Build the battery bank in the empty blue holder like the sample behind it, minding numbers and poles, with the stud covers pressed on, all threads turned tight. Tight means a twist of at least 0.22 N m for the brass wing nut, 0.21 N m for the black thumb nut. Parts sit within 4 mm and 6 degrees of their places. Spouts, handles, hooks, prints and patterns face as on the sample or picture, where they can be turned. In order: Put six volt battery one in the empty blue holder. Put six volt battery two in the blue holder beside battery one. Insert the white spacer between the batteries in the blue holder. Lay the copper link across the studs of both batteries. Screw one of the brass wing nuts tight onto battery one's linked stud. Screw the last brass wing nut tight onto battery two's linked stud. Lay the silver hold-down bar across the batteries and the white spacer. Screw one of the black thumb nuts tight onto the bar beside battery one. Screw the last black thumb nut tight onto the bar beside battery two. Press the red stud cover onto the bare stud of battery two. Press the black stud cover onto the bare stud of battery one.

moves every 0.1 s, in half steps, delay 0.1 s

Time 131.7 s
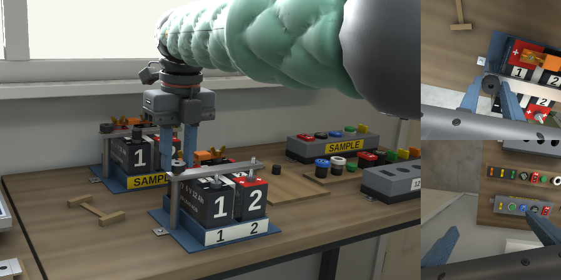C517 R631515577500600500437500422110e754481602 L491569442500600500585500553036e538500325

L501498499500488500500e496492513
L501498499500450500500
L503494500500412500500
L503496500500392500500e494498514
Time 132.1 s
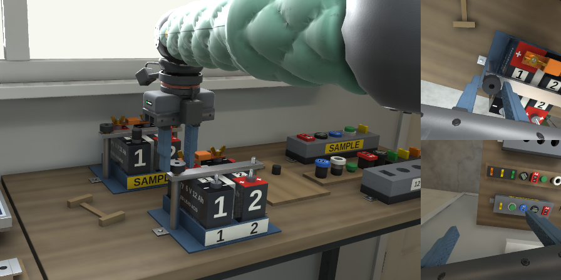C517 R631515577500600500437500422110e754481602 L491569442500600501576499565036e538499325

L503496500500390500500
L503496500500390500500e494490517
L503498500500390500500
L503496500500392500500e494494517
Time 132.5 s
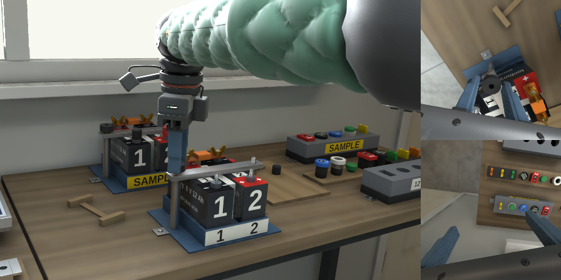C517 R632515577500600500437500422110e754481602 L491569442500600501505499600036e538499325

L503496500500390500500
L503494500500390500500e494492517
L501496499500390500500
L501496499500390500500
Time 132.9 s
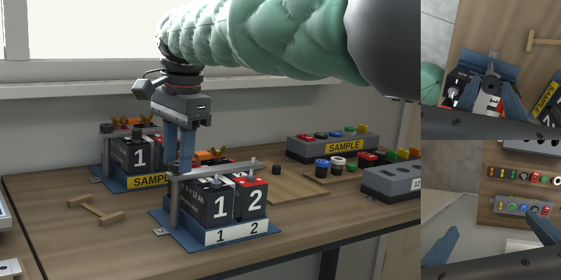C517 R632515577500600500437500422110e754481602 L491569442500600501431499573036e539497325

L503498500499390499500e494492517
L503498500499388499500
L503496500500390500500e494492517
L503496497500392500500
